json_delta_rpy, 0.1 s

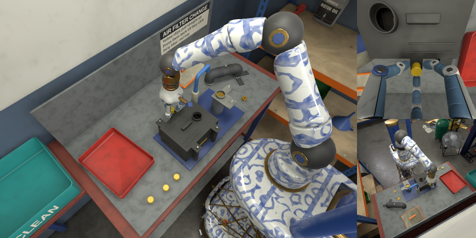R 537 92 972, 0 0 -100, 50 87 0, 34, tips 0 -25 146, 22 12 147, -22 13 147. Base. Camera 160 459 1725, 36 -39 -85, -73 -69 1

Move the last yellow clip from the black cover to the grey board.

{"arm": {"grip": 0.18, "thumb": {"thumb_x": 0.0, "thumb_y": 1.0, "thumb_z": 0.0}, "index": {"index_x": -0.7, "index_y": -1.1, "index_z": 0.0}, "middle": {"middle_x": 1.0, "middle_y": -1.0, "middle_z": 0.0}}}
